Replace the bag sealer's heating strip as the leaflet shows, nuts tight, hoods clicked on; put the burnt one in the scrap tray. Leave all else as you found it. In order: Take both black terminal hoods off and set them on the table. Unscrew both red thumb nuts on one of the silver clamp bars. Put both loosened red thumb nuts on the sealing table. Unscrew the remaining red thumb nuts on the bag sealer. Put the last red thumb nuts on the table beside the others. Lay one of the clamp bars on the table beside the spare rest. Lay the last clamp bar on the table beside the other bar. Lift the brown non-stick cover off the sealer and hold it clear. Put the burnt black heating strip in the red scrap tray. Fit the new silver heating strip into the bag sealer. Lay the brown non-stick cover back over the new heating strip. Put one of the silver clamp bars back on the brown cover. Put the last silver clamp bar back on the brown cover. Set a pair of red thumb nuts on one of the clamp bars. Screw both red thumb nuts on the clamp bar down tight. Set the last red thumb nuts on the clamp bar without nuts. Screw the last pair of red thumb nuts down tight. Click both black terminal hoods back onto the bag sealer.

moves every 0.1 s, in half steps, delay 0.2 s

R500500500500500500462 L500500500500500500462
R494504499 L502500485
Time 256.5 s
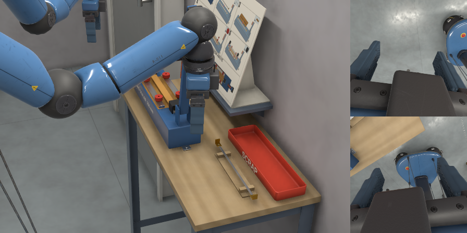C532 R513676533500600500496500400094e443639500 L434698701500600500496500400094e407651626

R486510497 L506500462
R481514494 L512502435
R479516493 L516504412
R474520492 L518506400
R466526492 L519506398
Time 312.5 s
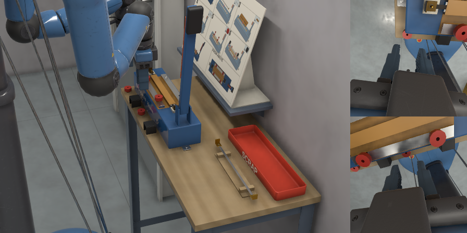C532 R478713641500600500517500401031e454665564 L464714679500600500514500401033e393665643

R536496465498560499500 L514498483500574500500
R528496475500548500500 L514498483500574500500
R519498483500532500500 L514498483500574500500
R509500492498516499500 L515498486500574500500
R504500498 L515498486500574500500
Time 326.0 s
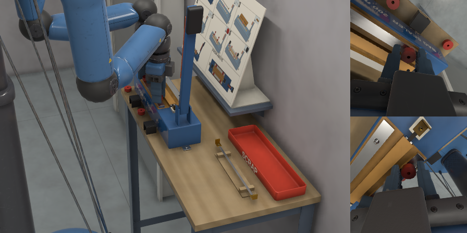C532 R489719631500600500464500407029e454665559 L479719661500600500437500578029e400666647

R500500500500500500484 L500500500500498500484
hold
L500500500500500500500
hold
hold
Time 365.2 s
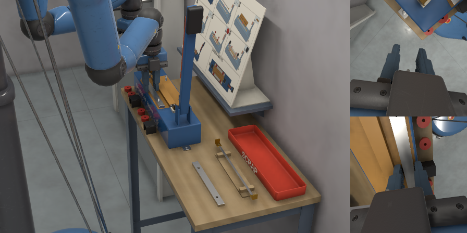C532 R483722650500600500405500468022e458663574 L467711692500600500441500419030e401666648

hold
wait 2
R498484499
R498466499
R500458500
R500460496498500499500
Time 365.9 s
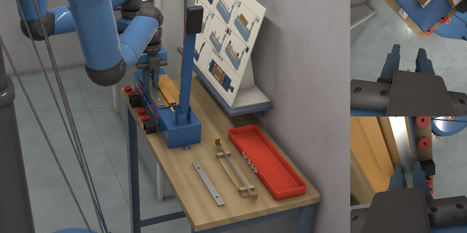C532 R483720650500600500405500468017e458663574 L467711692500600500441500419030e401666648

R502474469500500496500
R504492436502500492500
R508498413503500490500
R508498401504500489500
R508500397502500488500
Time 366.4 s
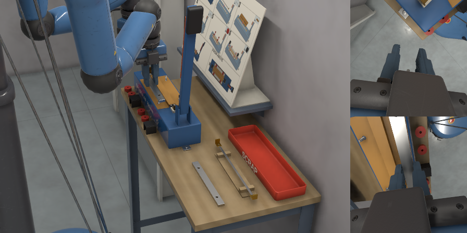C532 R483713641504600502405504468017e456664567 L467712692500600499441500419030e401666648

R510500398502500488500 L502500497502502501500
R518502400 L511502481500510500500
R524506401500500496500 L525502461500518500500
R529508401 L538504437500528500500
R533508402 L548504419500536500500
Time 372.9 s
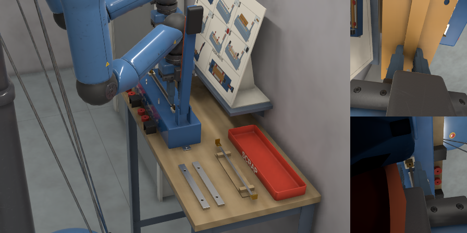C532 R502714619500600501405500468020e454665556 L495706691500600500405500468020e423662658

hold
R502502501
L502500501
L500500500
hold
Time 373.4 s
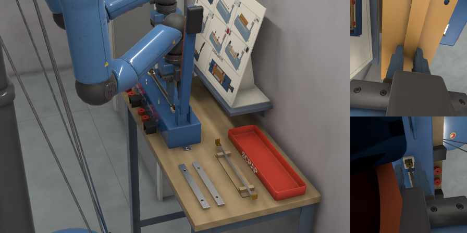C532 R502714619500600501405500468020e454665556 L495706691500600500405500468020e423662658

hold
hold
R500514500
R500526500
R501530498
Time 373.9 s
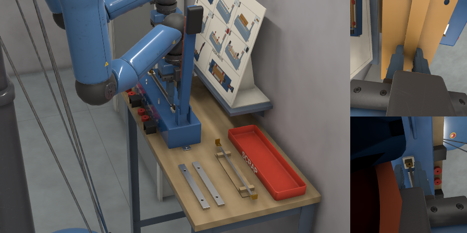C532 R502714619500600501405500468020e454665556 L495706691500600500405500468020e423662658

R501526498
R498516499
hold
R500500500
R500500500500500500480
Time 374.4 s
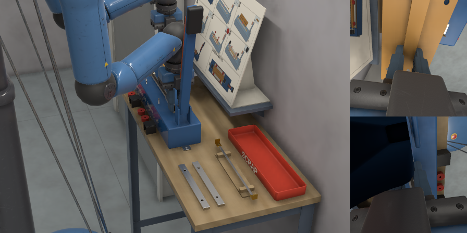C532 R502721619500600500405500468020e453665555 L495706691500600500405500468020e423662658

hold
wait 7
R500498500
hold
hold
hold
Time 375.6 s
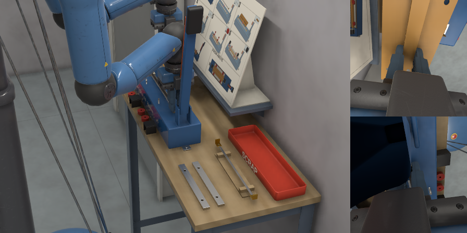C532 R502721619500600500405500468013e453665555 L495706691500600500405500468020e423662658

R498482499
R498464499
R500458500
R496460500498500499500
R470474492501500494500
R442490481503500486500
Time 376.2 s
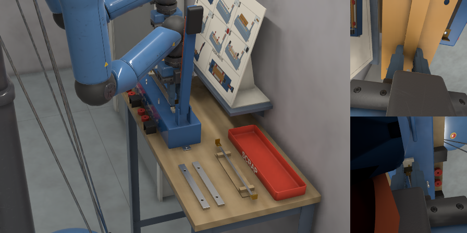C532 R502714619500600501405500468013e453665556 L495706691500600500405500468020e423662658

R436498459505500482500
R449498436506500485500
R483500417505500491500
R518502404
R533502402
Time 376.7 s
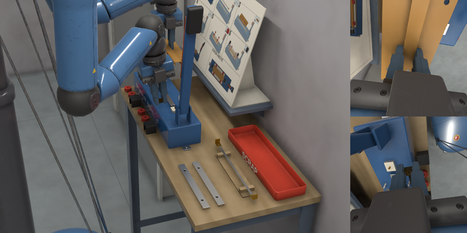C532 R490711611512599504406513469013e444664540 L495706691500600500405500468020e423662658

R535504402
R534504400
R536502401496498500500
R545506408495490501500
R560510415494480506500
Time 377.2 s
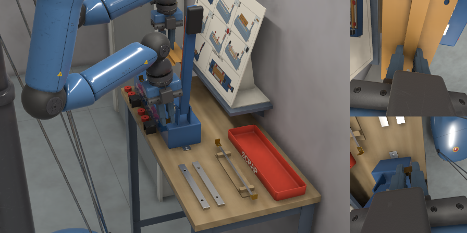C532 R497711584513599505406514469013e425660533 L495706691500600500405500468020e423662658

R571514421492474509500
R577516426490470513500
R583516432493472512500
R584516437495476509500
R587518444494480506500
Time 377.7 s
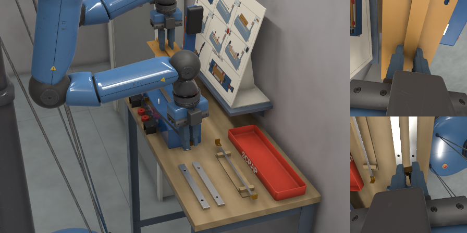C532 R513714561505600502413506451013e431663549 L495706691500600500405500468020e423662658

R592518451496484502500
R598520457499490502500
R600522462500494500500
R599522471500500500500
R600522481498512499500
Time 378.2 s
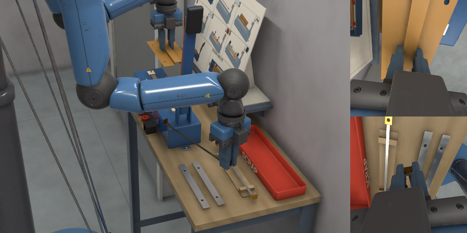C532 R537720547500600500422500437013e458665551 L495706691500600500405500468020e423662658

R599522504499530497500
R591522522499544497500
R572516527501544498500
R548510525501534498500
R523504516501520498500
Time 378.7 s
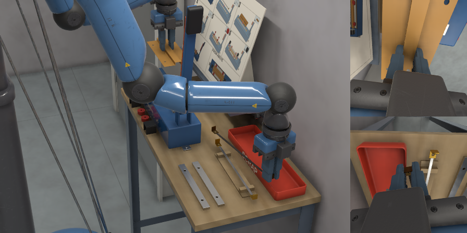C532 R563727544500600500412499453013e484659550 L495706691500600500405500468020e423662658

hold
R500498500500500500500
hold
hold
R502514501
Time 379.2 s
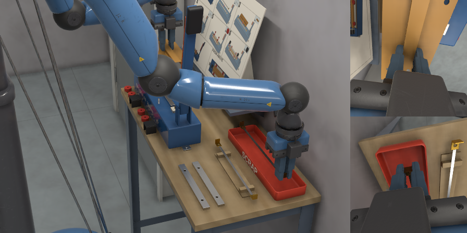C532 R570728548500600500405500469013e491656550 L495706691500600500405500468020e423662658

R502528501
R500534500
R498536499
R498532499
R500524500500500500510
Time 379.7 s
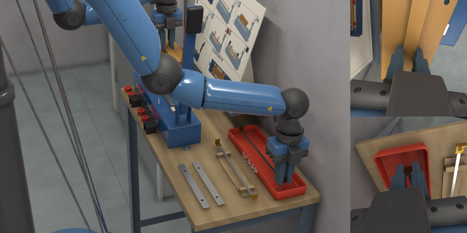C532 R570733548500600500405500468013e493655550 L495706691500600500405500468020e423662658

R500512500500500500509
hold
hold
hold
hold
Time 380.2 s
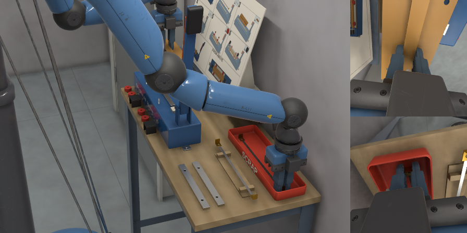C532 R570739548500600500405500468013e495654550 L495706691500600500405500468020e423662658

R500500500
hold
hold
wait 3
R500482500
R497462501
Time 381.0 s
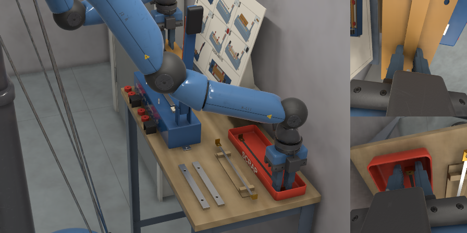C532 R570739548500600500405500468022e495654550 L495706691500600500405500468020e423662658

R484450504
R469448510500502500518
R444462517
R424480521500502500500
R415490523500502500500
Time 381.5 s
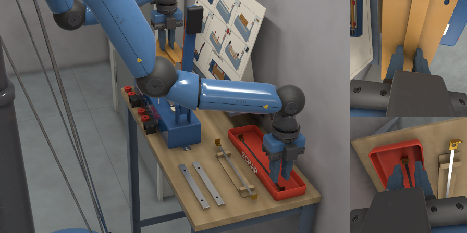C532 R567729549500600500405500469022e488658551 L495706691500600500405500468020e423662658

R423490523500502500500
R439494518
R458496513
R478498506501502503500
hold
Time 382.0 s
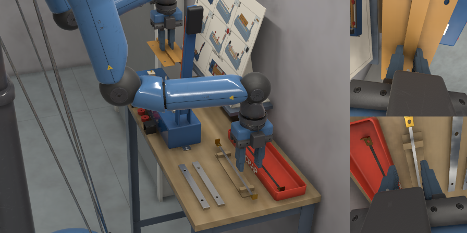C532 R549725554501600500405501470040e467664552 L495706691500600500405500468020e423662658

R500502500500500500500
hold
hold
R496508516500500500480
R489520535
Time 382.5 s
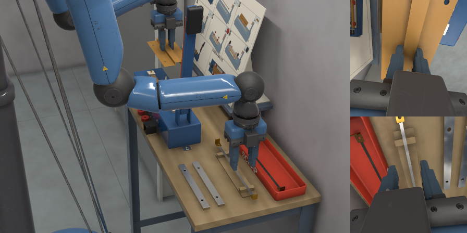C532 R545725555500600500404500471040e465665552 L495706691500600500405500468020e423662658

R484534548
R485544551
R490544533
R496534511
R499518502
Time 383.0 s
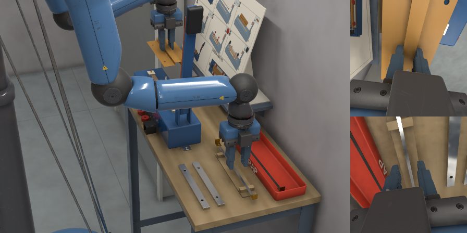C532 R542732565500600500404500471023e463665554 L495706691500600500405500468020e423662658

hold
hold
R501498498500500500480
R500500500
R500500500
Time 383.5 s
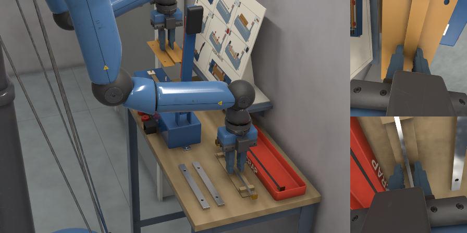C532 R541737566500600500404500471020e463665554 L495706691500600500405500468020e423662658

hold
hold
hold
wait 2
R500484500
R500470500
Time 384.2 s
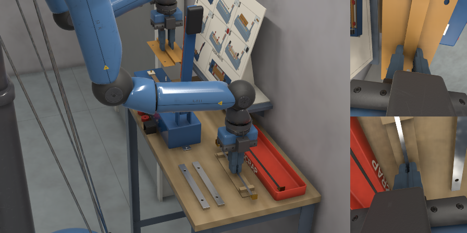C532 R541737566500600500404500471005e463665554 L495706691500600500405500468020e423662658

R498462499
R493458496
R471460481500498500500
R444464466
R424464456500498500500
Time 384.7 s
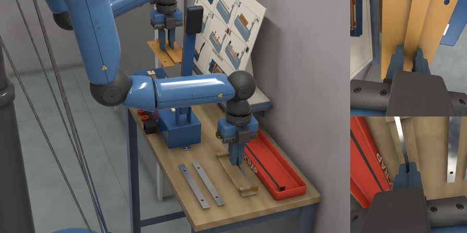C532 R541730566500600500404500471005e462665554 L495706691500600500405500468020e423662658

R413460455500498500500
R406462479502498497500
R404468510503498490500
R408474540503498486500
R416480563503500486500
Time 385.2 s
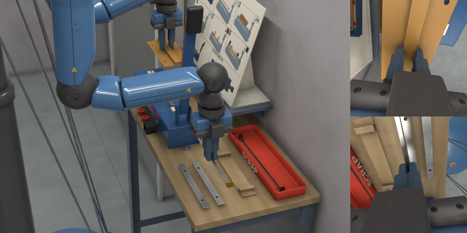C532 R524719557501600501405502469005e440665551 L495706691500600500405500468020e423662658

R431488580504500489500
R445494593504500493500
R456498601
R463500605
R466500607
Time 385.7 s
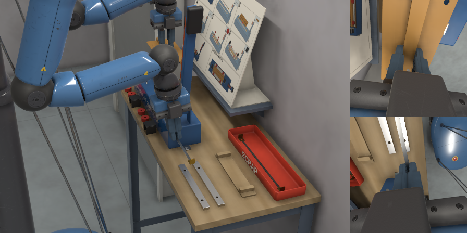C532 R500713574514599503406514469005e421659537 L495706691500600500405500468020e423662658

R465500609
R464500608
R464498608
R464498608
R466500607
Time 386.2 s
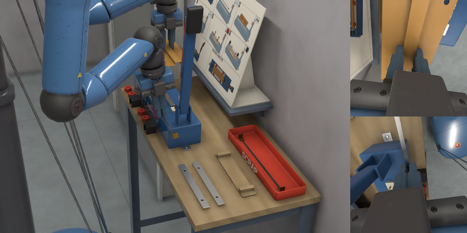C532 R490713603514599503406514469005e439663534 L495706691500600500405500468020e423662658

R478504607500500504500
R493506609500500509500
R518508605498500512500
R539512594496500516500
R541510569497500514500
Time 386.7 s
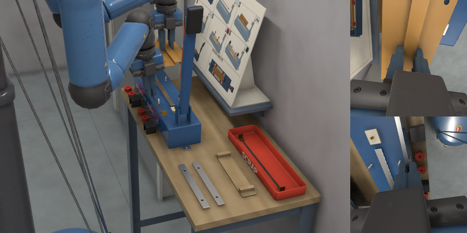C532 R484714632511599503406511469005e452666555 L495706691500600500405500468020e423662658

R531506547499500511500
R515502522
R504500505
hold
hold
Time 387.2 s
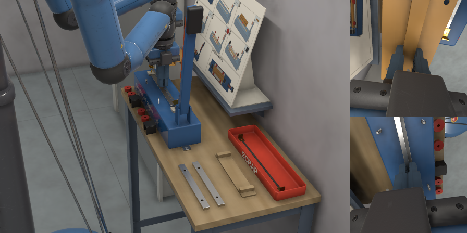C532 R492716649500600500405500469005e461662575 L495706691500600500405500468020e423662658

R498508499
R499516502
R500518500
R500516500
hold
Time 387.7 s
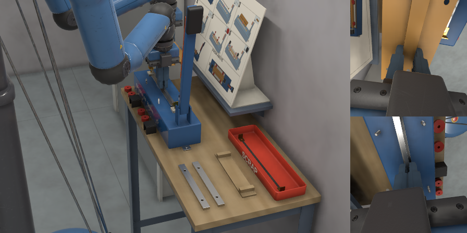C532 R492718649500600500405500469005e460662575 L495706691500600500405500468020e423662658

R500502500
hold
hold
R500500500500498500511
hold
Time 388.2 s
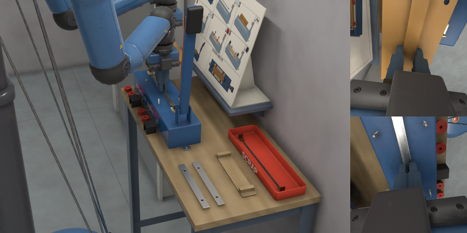C532 R492721649500600500405500469005e460662575 L495706691500600500405500468020e423662658

hold
hold
hold
hold
hold
hold
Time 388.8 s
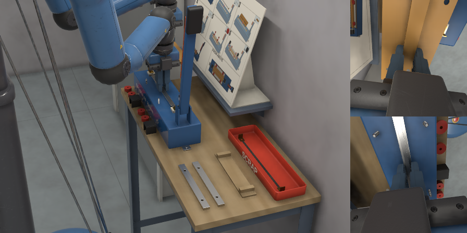C532 R492721649500600500405500468016e460662575 L495706691500600500405500468020e423662658

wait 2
R500494500
R500484500
R500474500
R500466500
R496470484501500498514
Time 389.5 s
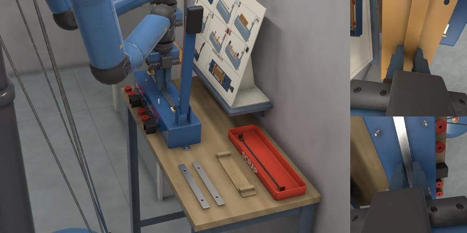C532 R492718649500600500405500468016e460662575 L495706691500600500405500468020e423662658

R488484452501500494500
R482496423503500490500 L498500487
R479498407504500489500 L496502468
R480496401504500489500 L493506443
R482498398502500488500 L490510421
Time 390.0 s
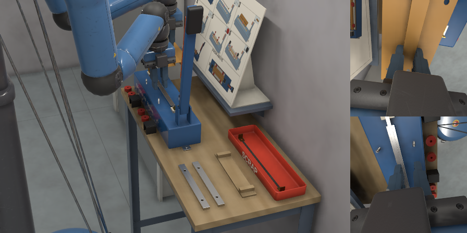C532 R490713640504600502405505468020e456664565 L495706690500600500405500468020e423662657

R492500401500500491500 L488514408
R510504402500500496500 L490514404
R523506403 L489514406
R528508403 L490516409
R531508405 L492524426
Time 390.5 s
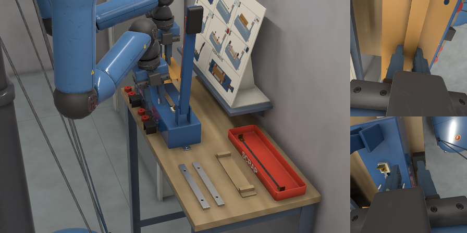C532 R488713612513599505406514468030e444664539 L492709669500600501405500468020e416664651

R531508405 L495530460
R531510405 L497528485
R534512404
R538520409496500502500
R541534415496500507500
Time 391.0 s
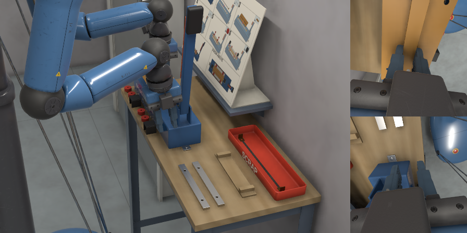C532 R497716583512599505406513468030e427660532 L490716653500600500405500468020e411665648

R546544423494500510500 L502500501500498500500
R548550428495500513500
R542546439495500513500
R531534453495500509500 L500500500
R519520471495500504500
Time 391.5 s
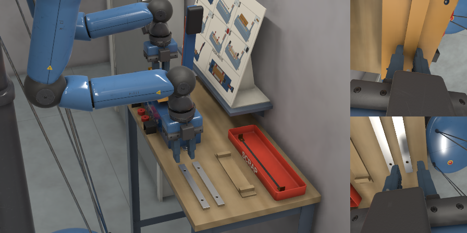C532 R508726562503600502405504468030e426662547 L491716653500600500405500467020e411665648

R507506488
hold
R500500500
hold
R500512500 L500504500
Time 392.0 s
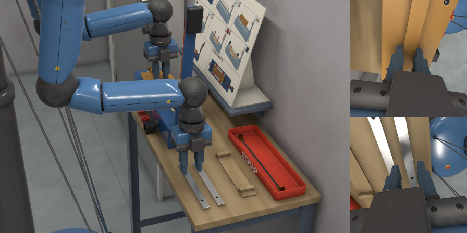C532 R511730557500600500405500468030e432664550 L490716653500600500405500467020e411665648

R500532500 L500512500500502500500
R500544500 L498516499
R500542500 L500518500
R500530500500500500478 L500518500
R500514500 L500518500
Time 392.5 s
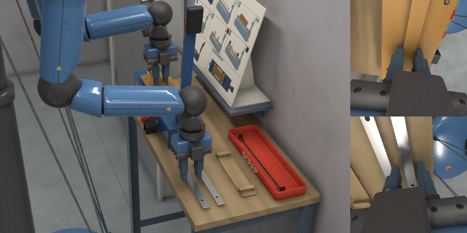C532 R511737556500600500405500468030e432664551 L490719653500600500405500468020e411665648

L500512500
hold
R500498500
L500500500
hold
